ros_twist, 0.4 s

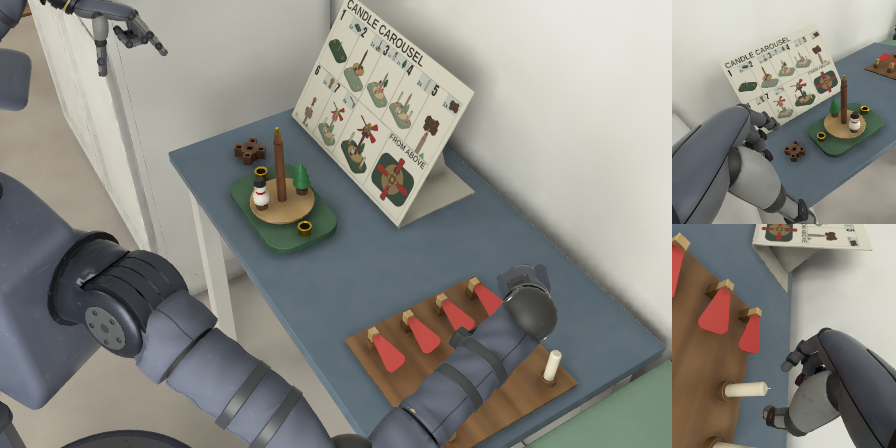R 490 -616 866, 37 -28 -88, 75 66 11, 28, tips 15 17 125, 15 76 126, 7 44 74, -10 40 66, -22 39 59. L 559 212 1029, -15 -40 -90, -74 66 -17, 72, tips 15 12 123, 15 -105 124, 6 -44 74, -10 -40 66, -21 -39 60. Base. Camera -324 -739 1838, 61 36 -71, 50 -87 -1

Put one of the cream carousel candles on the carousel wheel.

right_twist: {linear: {x: 0.003, y: -0.001, z: -0.043}, angular: {x: 0.00, y: 0.00, z: 0.00}}
right_gripper: {position: 0.019}
right_thumb: {thumb_x: -0.003, thumb_y: 0.015, thumb_z: 0.000}
right_index: {index_x: 0.003, index_y: -0.017, index_z: 0.000}
right_middle: {middle_x: 0.000, middle_y: 0.000, middle_z: 0.000}
right_ring: {ring_x: 0.000, ring_y: 0.000, ring_z: 0.000}
right_little: {little_x: 0.000, little_y: 0.000, little_z: 0.000}
left_twist: {linear: {x: 0.000, y: 0.000, z: 0.000}, angular: {x: 0.00, y: 0.00, z: 0.00}}
left_gripper: {position: 0.072}
left_thumb: {thumb_x: 0.000, thumb_y: 0.000, thumb_z: 0.000}
left_index: {index_x: 0.000, index_y: 0.000, index_z: 0.000}
left_middle: {middle_x: 0.000, middle_y: 0.000, middle_z: 0.000}
left_ring: {ring_x: 0.000, ring_y: 0.000, ring_z: 0.000}
left_little: {little_x: 0.000, little_y: 0.000, little_z: 0.000}
cmd_vel: {linear: {x: 0.000, y: 0.000}, angular: {z: 0.000}}
